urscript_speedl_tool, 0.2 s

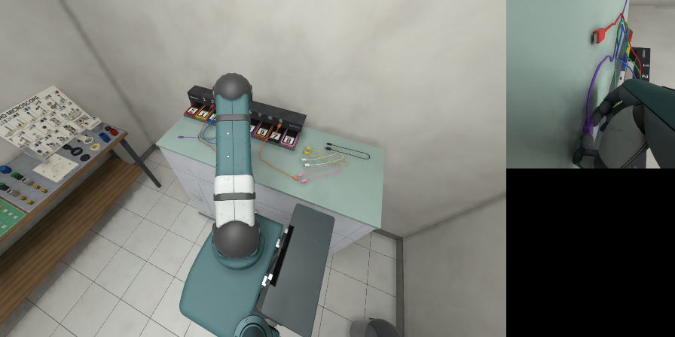R -37 782 670, 51 66 56, -73 0 68, 6, tips 18 31 106, 18 61 108, 7 43 72. Base. Head -66 55. Camera 784, 0 82 57, 100 0 0

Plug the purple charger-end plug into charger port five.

speedl(in_tool([0.000, 0.000, 0.000, 0.00, 0.00, 0.00]), a=5)
rq_move(232)
set_thumb([0.002, -0.006, 0.004])
set_index([0.000, 0.008, 0.001])
set_middle([0.000, 0.000, 0.000])
set_base([0.000, 0.000, 0.00])
set_head([0.00, 0.00])
